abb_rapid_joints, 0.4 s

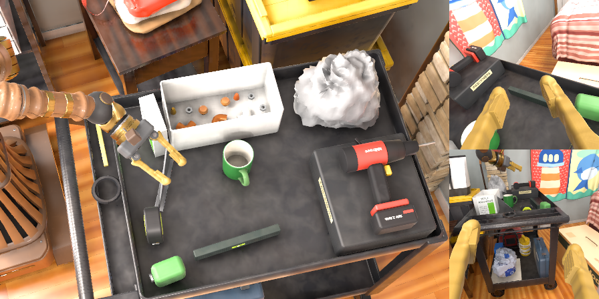R joints 139 58 17 139 64 -34 35, 337 -95 984, 19 98 -7, 92 -20 -32, 100. L joints 142 -11 -60 130 -32 51 -126, 426 560 1056, 76 55 -35, 58 -81 -2, 40. Torso joints 297. Camera 959 453 2438, -36 16 -92, 32 95 4
T_ROB_R: MoveAbsJ [138.6,58.0,17.3,139.0,63.6,-34.4,35.1], vmax, fine, tool0;
T_ROB_R: g_MoveTo 100.0;
T_ROB_L: MoveAbsJ [142.3,-10.6,-59.9,130.2,-32.2,50.8,-126.1], vmax, fine, tool0;
T_ROB_L: g_MoveTo 40.2;
Set_torso [296.8];

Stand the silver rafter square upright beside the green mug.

T_ROB_R: MoveAbsJ [138.5,57.9,17.4,138.9,63.6,-34.5,35.1], vmax, fine, tool0;
T_ROB_L: MoveAbsJ [135.1,-11.4,-59.9,123.8,-21.9,30.3,-118.3], vmax, fine, tool0;
